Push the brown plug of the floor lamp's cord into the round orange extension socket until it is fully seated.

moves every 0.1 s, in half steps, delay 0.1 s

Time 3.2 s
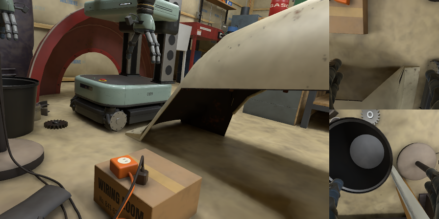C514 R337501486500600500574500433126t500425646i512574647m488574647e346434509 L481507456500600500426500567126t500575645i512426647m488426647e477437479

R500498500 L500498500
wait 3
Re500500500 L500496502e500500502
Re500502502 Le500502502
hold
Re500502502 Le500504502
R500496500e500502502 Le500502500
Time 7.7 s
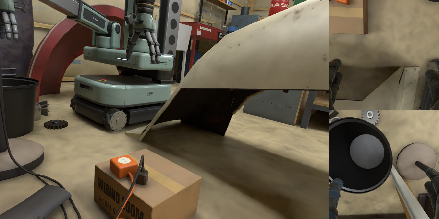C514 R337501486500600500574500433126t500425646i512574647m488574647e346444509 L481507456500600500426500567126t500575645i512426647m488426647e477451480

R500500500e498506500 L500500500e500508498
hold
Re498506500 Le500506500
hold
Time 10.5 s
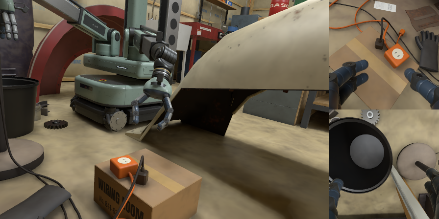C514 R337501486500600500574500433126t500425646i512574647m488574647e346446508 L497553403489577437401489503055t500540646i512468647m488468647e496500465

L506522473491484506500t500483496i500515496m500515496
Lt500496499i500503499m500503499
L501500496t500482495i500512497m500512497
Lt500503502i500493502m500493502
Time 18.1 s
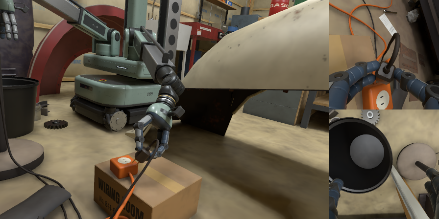C514 R337501486500600500574500433126t500425646i512574647m488574647e346446508 L496563380475561425427437474023t500522644i512485646m488479646e504519449

L477484514489552463500
L474486515487554463500
L472488515487554463500
L473488513487554463500
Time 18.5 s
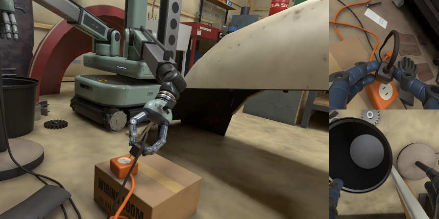C514 R337501486500600500574500433126t500425646i512574647m488574647e346446508 L492561382467563429412452498023t500522644i512485646m488479646e505517448

L473490513488554461500
L473492513489554463500
L474494515489552463500
L477496514490546469500
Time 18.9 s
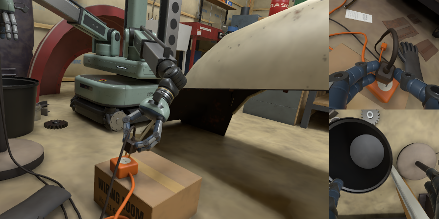C514 R337501486500600500574500433126t500425646i512574647m488574647e346446508 L487560385459567438409476534023t500522644i512485646m488479646e504513446

L481496510491538474500
L487496505495526483500
L493496503
L498496502499506496500
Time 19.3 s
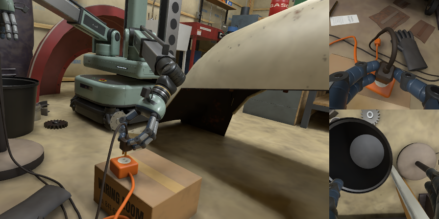C514 R337501486500600500574500433126t500425646i512574647m488574647e346446508 L484560386457570443415490552023t500522644i512485646m488479646e503512444

hold
hold
hold
L498506500
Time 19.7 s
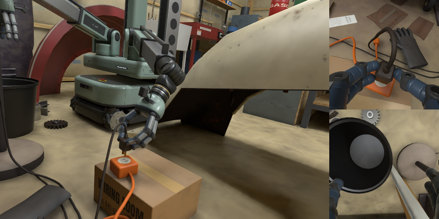C514 R337501486500600500574500433126t500425646i512574647m488574647e346446508 L484560386457571444416492554023t500522644i512485646m488479646e503512444

L498514498502502500500
L498522498t500463479i500533481
L500524500
L500524500
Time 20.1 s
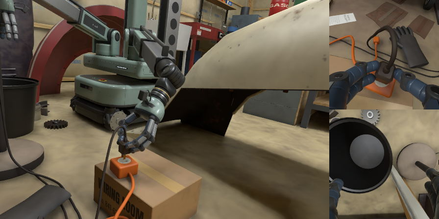C514 R337501486500600500574500433126t500425646i512574647m488574647e346446508 L484563386456571445417491555023t500522644i512485646m488479646e503514443

L500522500
L500520500
L500516502
L500514502
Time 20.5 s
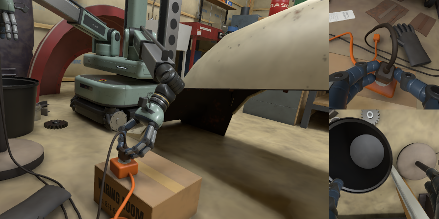C514 R337501486500600500574500433126t500425646i512574647m488574647e346446508 L484568386456571445417491555023t500522644i512485646m488479646e503517443

L500514502
L500520502
L499524504500500498500
L499528504
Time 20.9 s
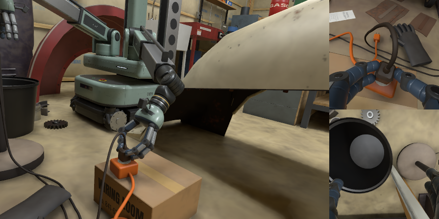C514 R337501486500600500574500433126t500425646i512574647m488574647e346446508 L484568386456571444417492555023t500522644i512485646m488479645e503519443

R498500500 L499530506t500462478i500530484
hold
L497528504
L498516502
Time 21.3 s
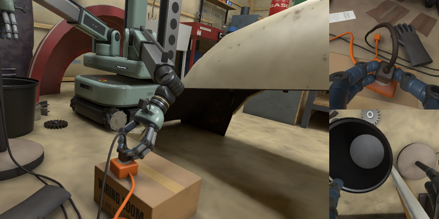C514 R337501486500600500574500433126t500425646i512574647m488574647e346446508 L484568386456570444417492555022t500522644i512485646m488479645e503519444

L498504500
L498496500
L498490500
L500486500
